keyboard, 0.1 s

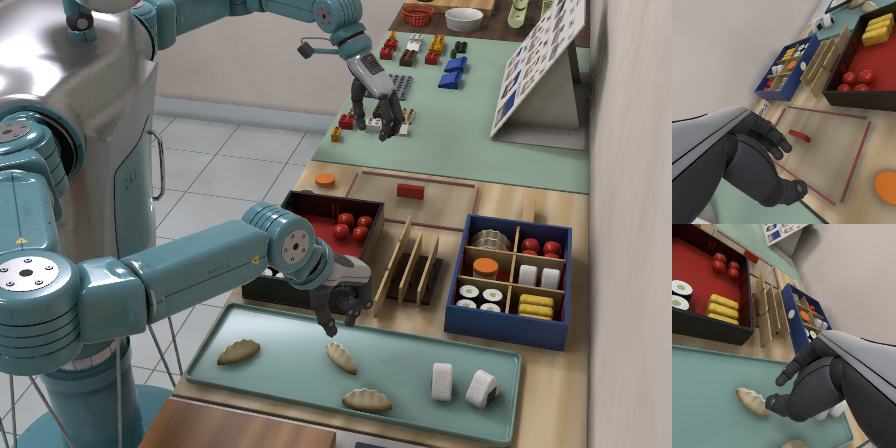R 2 713 829, 0 100 0, 80 0 61, 6, tips 15 31 125, 16 62 126, 6 43 74. L 65 679 1337, 0 100 0, -72 0 69, 40, tips 15 -20 124, 21 -74 125, 4 -74 125. Base. Camera 1590, 0 55 83, 100 1 0

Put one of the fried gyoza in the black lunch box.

R> f7
